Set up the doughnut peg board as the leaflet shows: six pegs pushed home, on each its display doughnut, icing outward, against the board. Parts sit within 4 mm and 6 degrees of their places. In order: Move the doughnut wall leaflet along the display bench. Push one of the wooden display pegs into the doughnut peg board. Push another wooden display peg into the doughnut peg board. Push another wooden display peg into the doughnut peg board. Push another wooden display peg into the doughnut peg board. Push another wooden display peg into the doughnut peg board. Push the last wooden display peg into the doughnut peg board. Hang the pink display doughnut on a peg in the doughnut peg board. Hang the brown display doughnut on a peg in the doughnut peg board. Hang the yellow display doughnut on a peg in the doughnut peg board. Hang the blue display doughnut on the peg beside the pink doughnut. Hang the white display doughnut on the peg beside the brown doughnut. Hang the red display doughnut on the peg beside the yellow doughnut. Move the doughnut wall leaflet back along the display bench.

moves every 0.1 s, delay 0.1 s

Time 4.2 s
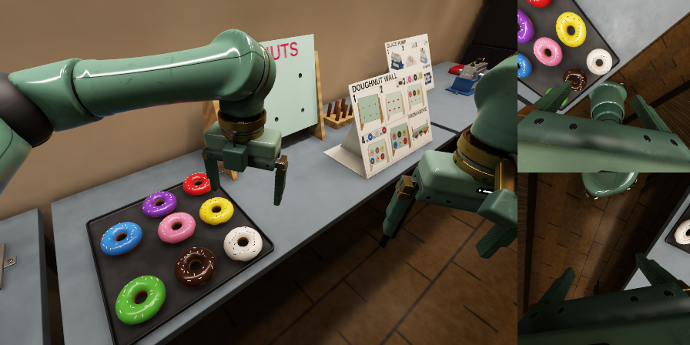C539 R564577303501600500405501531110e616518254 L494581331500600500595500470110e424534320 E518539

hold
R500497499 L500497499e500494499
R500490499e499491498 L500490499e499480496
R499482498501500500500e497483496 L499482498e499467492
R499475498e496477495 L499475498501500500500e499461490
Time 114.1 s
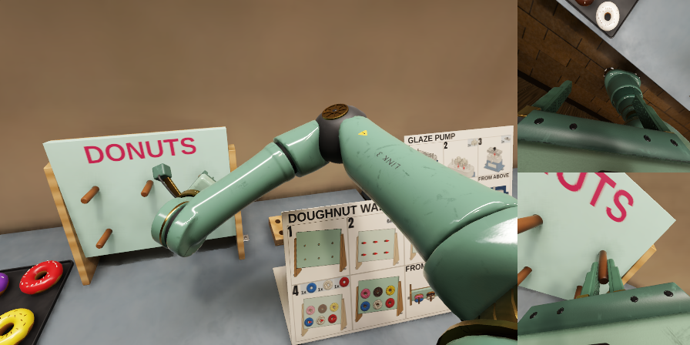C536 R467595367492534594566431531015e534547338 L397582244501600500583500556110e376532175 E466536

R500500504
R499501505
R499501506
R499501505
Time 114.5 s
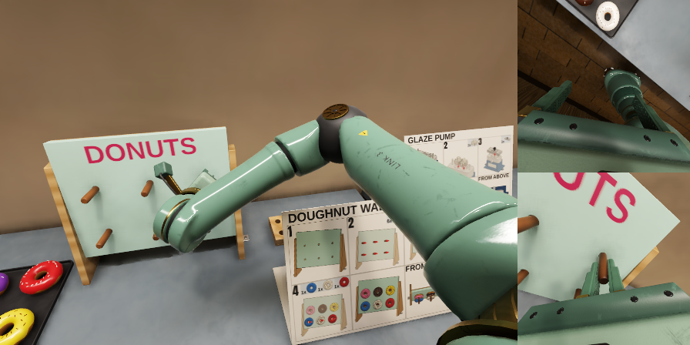C536 R467596370492534594566431531015e534547338 L397581244501600500583500556110e376532175 E466536

R499501505
R499501506
R499501507
R500500501
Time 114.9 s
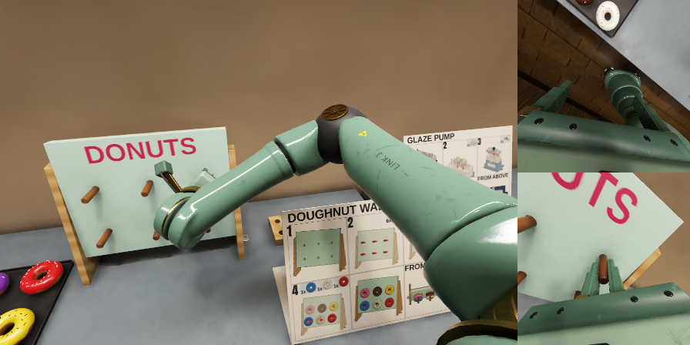C536 R466596372492534594566431531015e533547339 L397581244501600500583499556110e376533176 E466536

hold
hold
hold
hold
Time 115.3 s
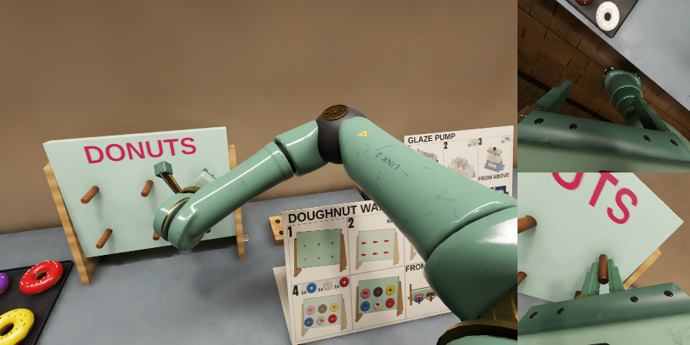C536 R466596371492534594566431531015e534547338 L397581244501600500583499556110e376532176 E466536

hold
R500500501500500500519
R501499500
hold
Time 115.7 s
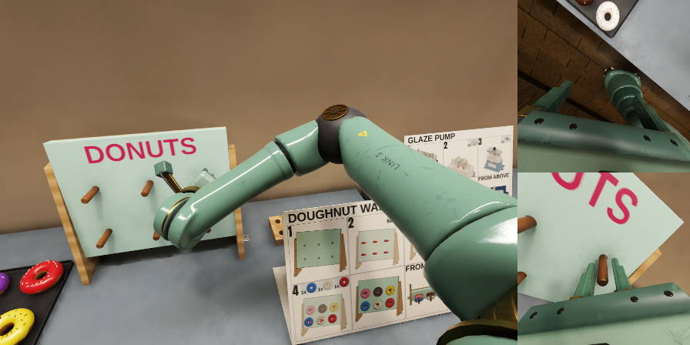C536 R466596371492534594566431531034e534547338 L397582244501600500583499556110e376532175 E466536

R501498496
R502496486
R503492477
R504486475
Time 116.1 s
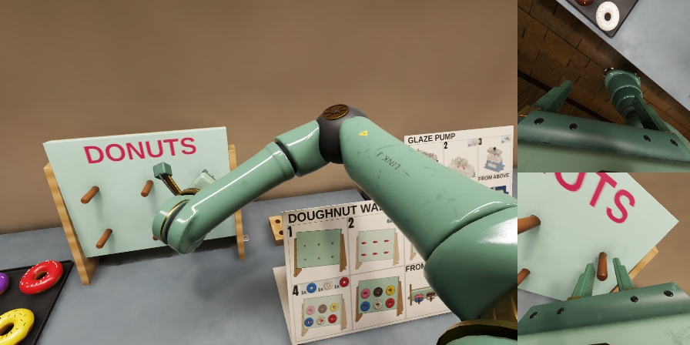C536 R467595367492534594566431531034e534547338 L397582244501600500583500556110e376532175 E466536

R504480477
R503467485501501500500
R501455494
R500447503
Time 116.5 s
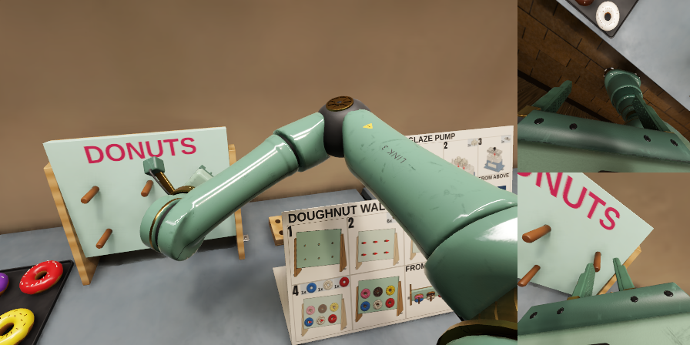C536 R468584359492534594566431530034e534544338 L397582244501600500583499556110e376532175 E466536

R500444508
R499443508
R499443507500500500500
R500446505
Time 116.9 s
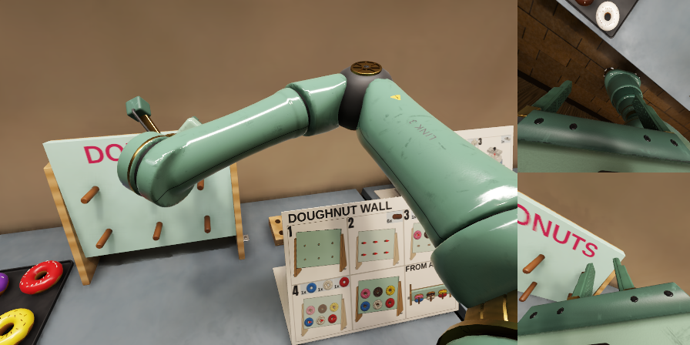C536 R468561362492534594566431530034e538532338 L397582244501600500583500556110e376532175 E466536

R500449503
R500459502500499500500
R500471502
R501485501
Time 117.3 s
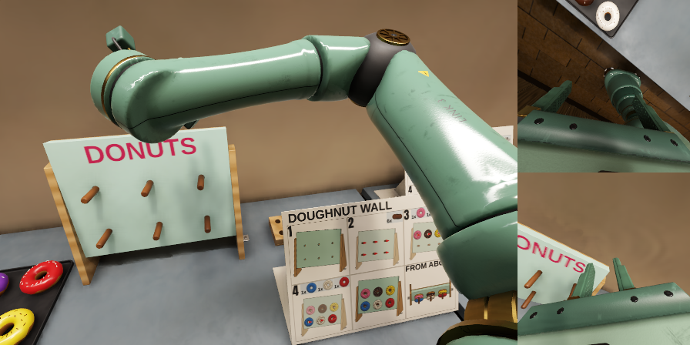C536 R467542364492534594566431531034e540522336 L397582244501600500583499556110e376532175 E466536

hold
R501499500
hold
B500501499
B501505493
B503513481
